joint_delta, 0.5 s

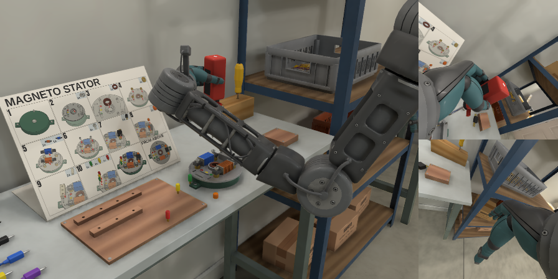R joints 77 31 -103 131 33 -91 103, 384 -29 108, -1 0 -100, 100 1 -1, 96, tips 15 -12 123, 21 106 124, 4 106 125, -13 107 122. L joints 4 21 54 100 89 -87 31, 446 504 265, 38 -92 -11, -92 -39 9, 34, tips -1 -22 122, 21 -70 126, 4 -73 126, -13 -76 122. Torso joints 406. Base. Camera -503 779 529, 88 -25 -41, -27 -96 1

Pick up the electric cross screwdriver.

R500499500499500500500500 L487486504479505499461485t515456482i499526491m500516495r500505499 B500500500
